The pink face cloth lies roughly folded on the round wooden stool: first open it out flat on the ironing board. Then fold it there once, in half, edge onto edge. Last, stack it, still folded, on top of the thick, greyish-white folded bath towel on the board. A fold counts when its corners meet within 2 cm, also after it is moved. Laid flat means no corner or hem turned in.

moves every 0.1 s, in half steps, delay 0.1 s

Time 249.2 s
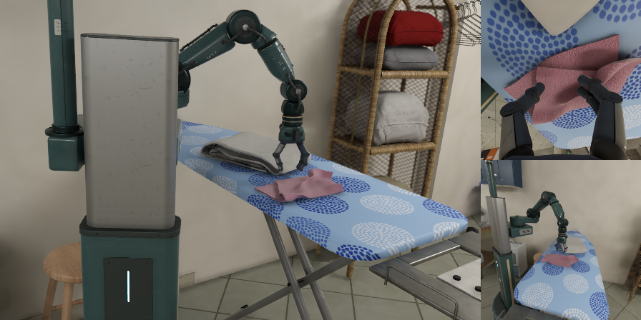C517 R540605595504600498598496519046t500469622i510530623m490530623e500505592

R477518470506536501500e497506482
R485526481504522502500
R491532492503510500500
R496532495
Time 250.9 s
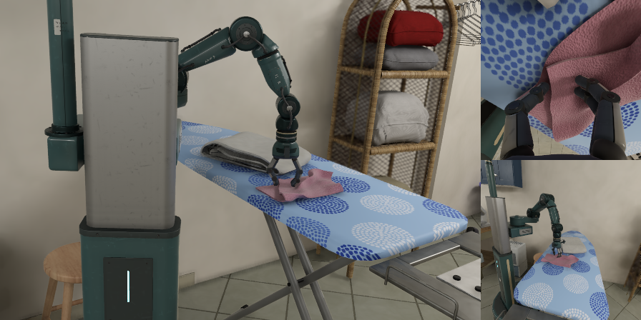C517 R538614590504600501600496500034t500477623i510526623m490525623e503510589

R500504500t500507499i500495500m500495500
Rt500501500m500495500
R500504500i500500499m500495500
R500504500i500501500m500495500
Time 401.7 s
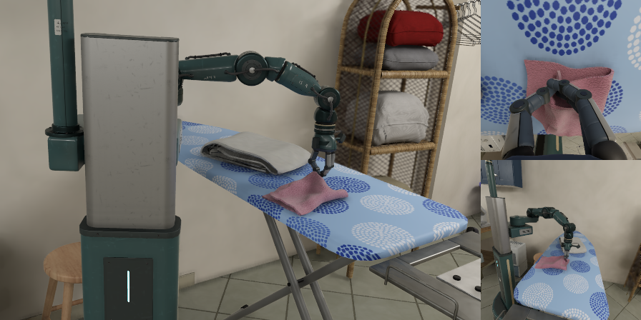C517 R565608591504600496567494426000t500488619i510488617m490498621e507533590

R497508515
R497504510
hold
R499500498
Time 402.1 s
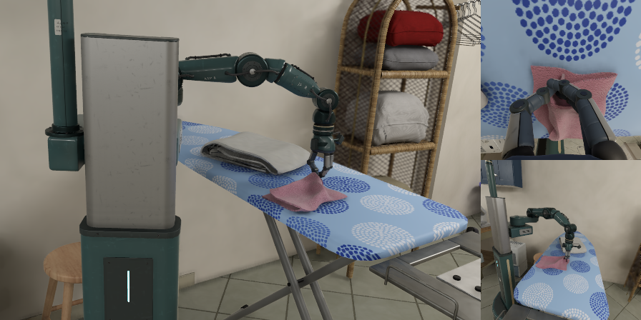C517 R564609594504600496567494426000t500488619i510488617m490498621e507534592

hold
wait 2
R505498496
R514498492
R517500489
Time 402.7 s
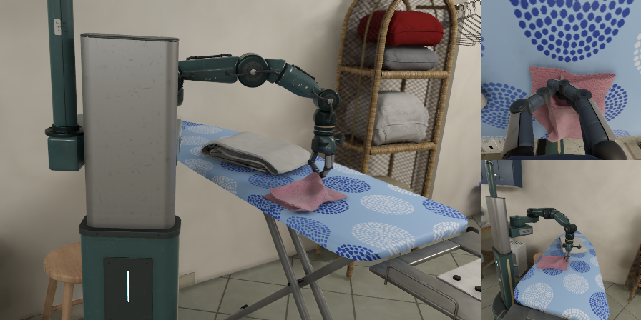C517 R566609593504600496567494426000t500488619i510488617m490498621e509535591

R515504491
R510508493
R505510494
R502506496i500490492
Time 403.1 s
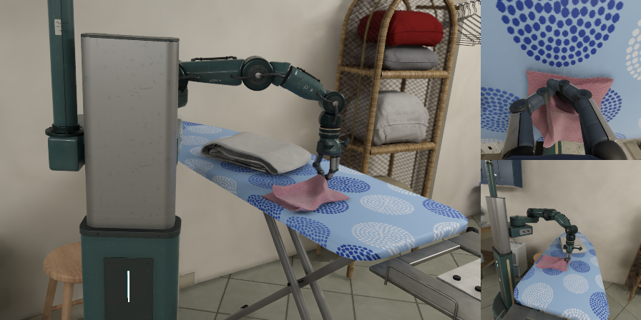C517 R569611591504600496567494426000t500488619i510488617m490498621e512537590

hold
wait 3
R499500498501500502500t500523487i500491494m500479487
R500498497t500513494i500505501m500493495
R501498494t500495501i500524506m500516501
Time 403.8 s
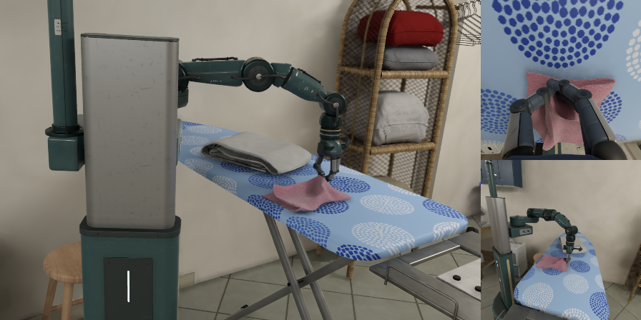C517 R569611591503600496567495426000t500488620i510488617m490498621e512537590

Rt500484503i500534506m500525502
R499498496503500500500t500481503m500528502
Ri500522502m500521501
Rt500495500m500510500
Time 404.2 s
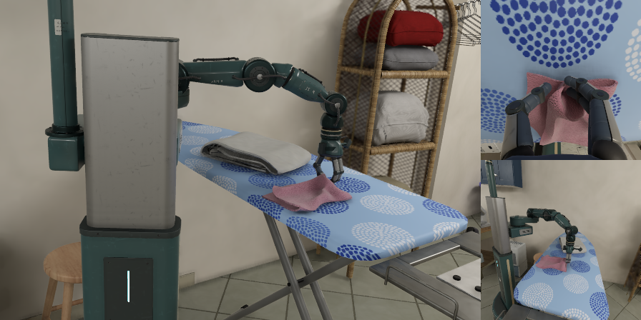C517 R569611591503600497567496426026t500476622i510516623m490518623e513537589

hold
hold
hold
hold
R499498498
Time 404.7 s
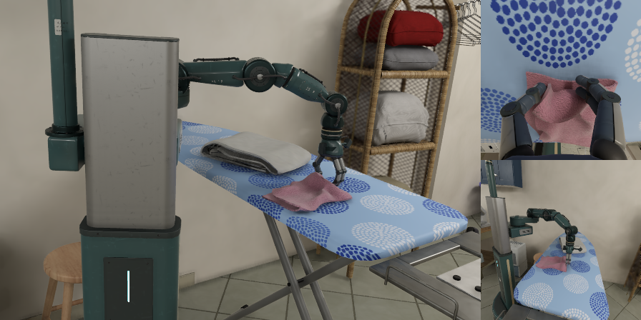C517 R570611590503600497567496426042t500471622i510527623m490528623e513537589

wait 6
R496498498
hold
hold
hold
R492500506
